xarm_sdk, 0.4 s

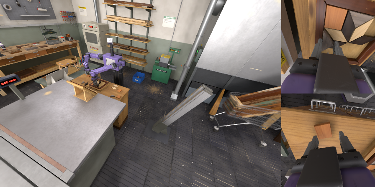R 384 -347 59, 0 0 -100, -30 95 0, 66. L 581 0 77, 0 0 -100, -100 0 0, 37. Base. Camera 1637 1173 1115, -73 -24 -64, -39 92 10
right.set_servo_cartesian([384.2, -346.5, 58.6, 179.9, -0.1, -162.5])
right.set_gripper_position(598)
left.set_servo_cartesian([581.2, 0.2, 77.4, -179.9, 0.1, -90.1])
left.set_gripper_position(332)
base.move(0.0, 0.0, 0.0)

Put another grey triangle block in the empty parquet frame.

right.set_servo_cartesian([381.6, -361.7, 58.3, 179.8, 0.0, -162.0])
left.set_servo_cartesian([581.3, 0.5, 77.3, -179.9, 0.1, -90.2])
left.set_gripper_position(245)
